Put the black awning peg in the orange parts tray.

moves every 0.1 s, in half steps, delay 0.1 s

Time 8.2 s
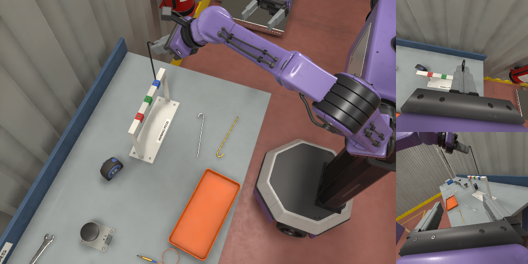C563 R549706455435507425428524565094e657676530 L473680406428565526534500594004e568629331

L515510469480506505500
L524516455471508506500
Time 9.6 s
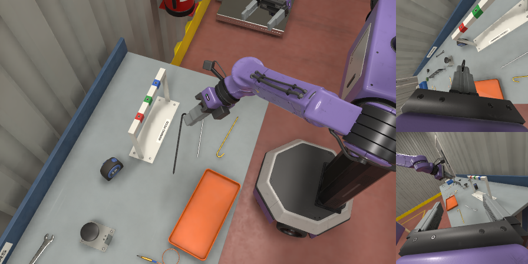C563 R548706455435507425428524565094e657676530 L496707361431569479563572531004e579628316

L554612393432528463500
L552618392435528460500
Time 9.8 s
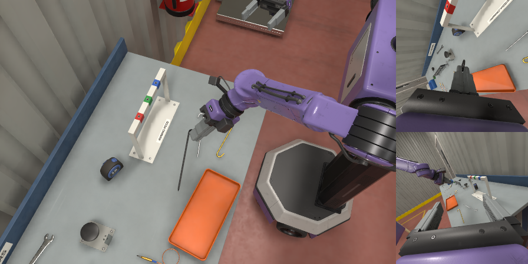C563 R549706455435507425428524565094e657676530 L500715353435570471570570512004e579628315

L549620396440528457500
L548618401446526457500
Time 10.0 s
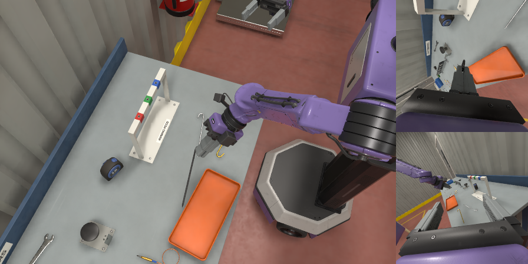C563 R549706455435507425428524565094e657676530 L504725345440571463578563495004e577628318

L542608414454524459500
L536594427463520462500
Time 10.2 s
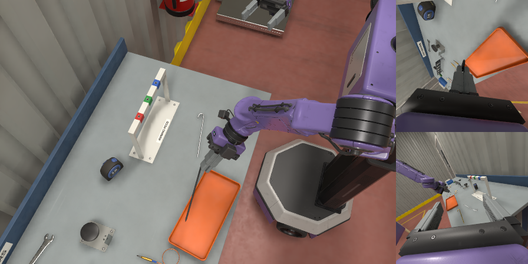C563 R549706455435507425428524565094e657676530 L507734337445572457583552480004e573629321

L528572446473514471500
L519552462481510478500
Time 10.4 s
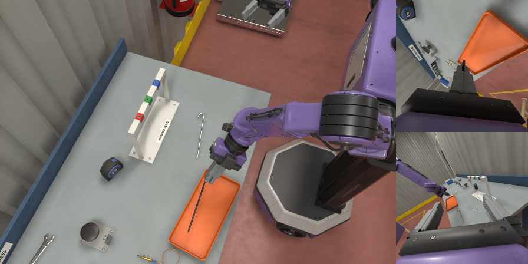C563 R548706455435507425428524565094e657676530 L510742331450572452587541471004e569630324

L514532475487508486500
L509520484
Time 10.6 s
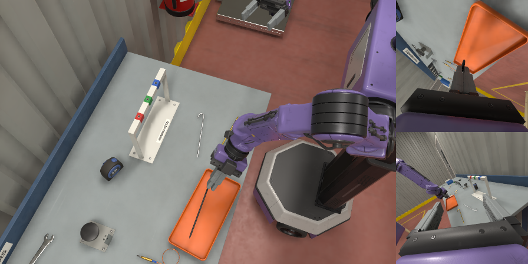C563 R548706455435507425428524565094e657676530 L511746328453573450588534467004e566632326

L505510491
hold
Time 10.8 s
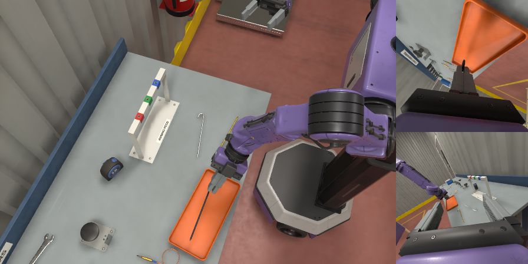C563 R548706455435507425428524565094e657676530 L512747327454573449588532465004e565633327

hold
hold
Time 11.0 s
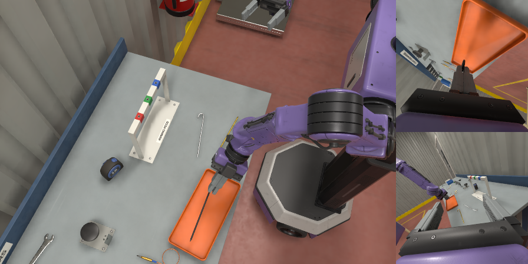C563 R549706455435507425428524565094e657676530 L512747327454573449588531464004e564633327

L500522500
L501546502
L501570502502500501500
